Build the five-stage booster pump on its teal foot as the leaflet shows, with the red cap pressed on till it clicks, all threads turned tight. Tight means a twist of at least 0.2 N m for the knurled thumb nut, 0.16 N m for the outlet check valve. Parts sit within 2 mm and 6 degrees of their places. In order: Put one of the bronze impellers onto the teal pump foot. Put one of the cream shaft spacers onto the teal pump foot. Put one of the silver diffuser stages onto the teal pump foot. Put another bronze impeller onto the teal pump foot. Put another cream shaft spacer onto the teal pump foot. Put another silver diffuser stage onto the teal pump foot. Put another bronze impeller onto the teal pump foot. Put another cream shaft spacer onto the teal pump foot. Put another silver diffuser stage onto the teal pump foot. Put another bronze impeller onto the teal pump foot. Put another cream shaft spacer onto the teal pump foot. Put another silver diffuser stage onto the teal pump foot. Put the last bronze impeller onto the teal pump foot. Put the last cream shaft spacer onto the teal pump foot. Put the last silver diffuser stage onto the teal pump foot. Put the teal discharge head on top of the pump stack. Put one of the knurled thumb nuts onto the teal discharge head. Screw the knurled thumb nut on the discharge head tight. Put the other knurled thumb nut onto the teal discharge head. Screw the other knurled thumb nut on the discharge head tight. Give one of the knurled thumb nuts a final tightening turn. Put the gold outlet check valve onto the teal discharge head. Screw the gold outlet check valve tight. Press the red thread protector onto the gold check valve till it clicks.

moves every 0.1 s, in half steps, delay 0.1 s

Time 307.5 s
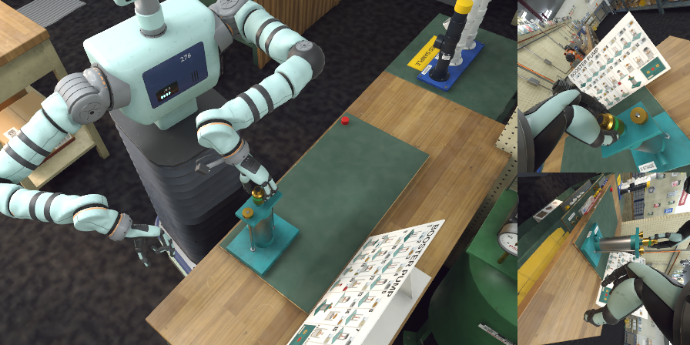C553 R424744368524582448591499542032t513508605i513570606m505537562e324710401 L485719396500600500409500542026t513480605i518441606m503441605e516673460

Lt499500500m500505500
Lt500498499i499503499m501500500
Lt501490498i499509498m501502499
Lt501482495i499513497m500505498
Lt502480494i499515496m500506497
L500498504500506500500t502480494m500507498
L500498504500542500500e530552520
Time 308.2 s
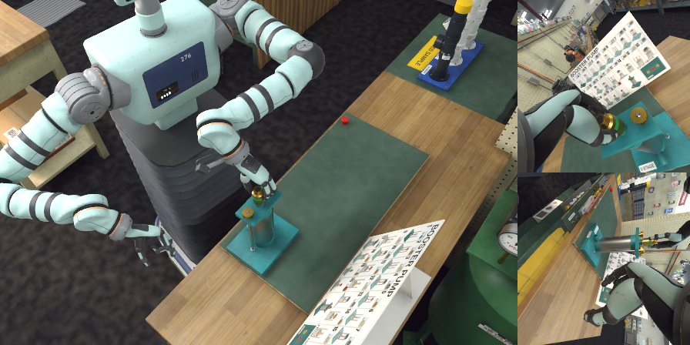C553 R424744368524582448591499542032t513508605i513570606m505537562e324710401 L485719397500600500410500543022t513478604i517442606m503445605e516673460

L500498504502580501500i500516495
L500498504499598502500t502479493i500517495m501507497
L500498504499602502500
L500498504499602502500
L498498503499602502500
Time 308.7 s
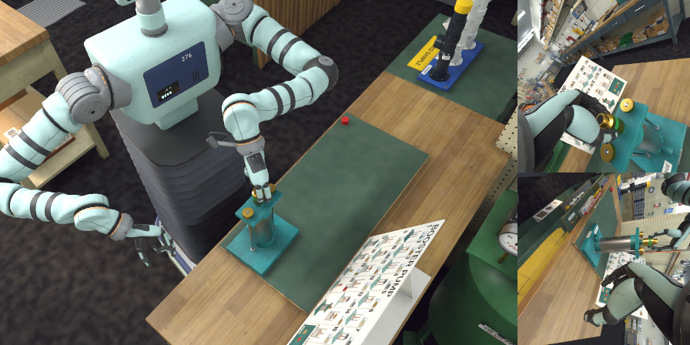C553 R424744368524582448591499542032t513508605i513570606m505537562e324710401 L485719397500600501465499594021t513477604i518442606m504444605e526692470

L498498503497602501500e509552528
L500498504497600501500
L500498504499600502500
L499498502502602501500e479512481
L498498503500602500500
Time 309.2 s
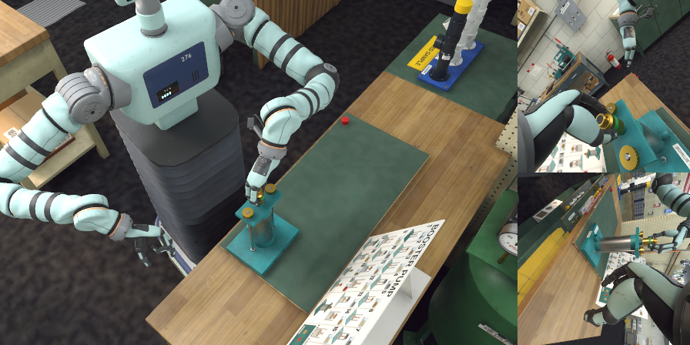C553 R424744368524582448591499542032t513508605i513570606m505537562e324710401 L485719396500600501548499588021t512477604i518442606m503444605e528703476

L500498504499600502500
L498498503500600500500
L498496503500602500500
L498496503500600500500
L498498503500592500500t504478493
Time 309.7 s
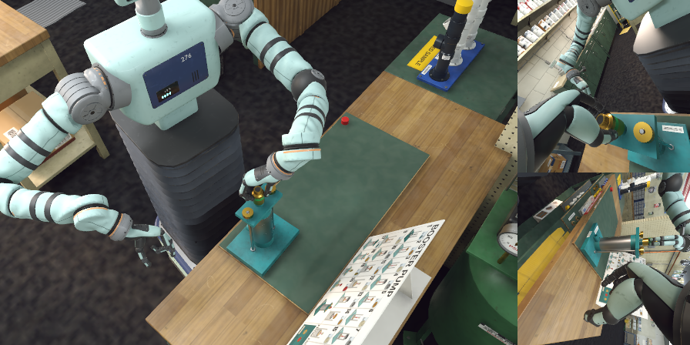C553 R424744368524582448591500542032t513508605i513570606m505537562e324710401 L485719396500600501599500510021t512478605i518443606m504445605e518697464

L500496504498558499500
L500496504499520497500
hold
hold
Lt502483495i499512497m500504499
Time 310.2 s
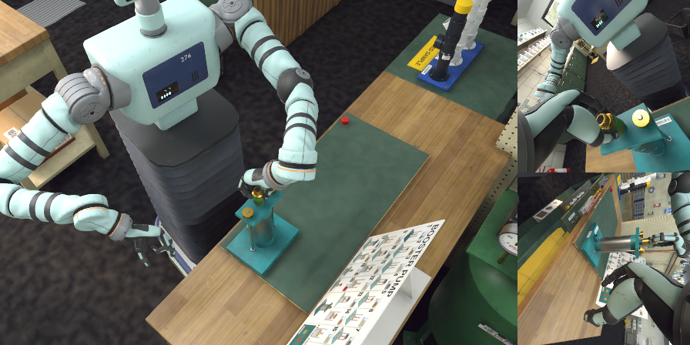C553 R424744368524582448591500542032t513508605i513570606m505537562e324710401 L485719396499600500594501466021t513478605i518443606m504445605e509689456

L500496504501496498500t501494499i500504499m500501500
L501496505500488500500t500501500i500499500m500499500
L500498507498478499500t500501500i500499500
L501498505501448498500t500501500i500498500m500498500
L501498505500418500500t501501500i500498500m500498500e550552546
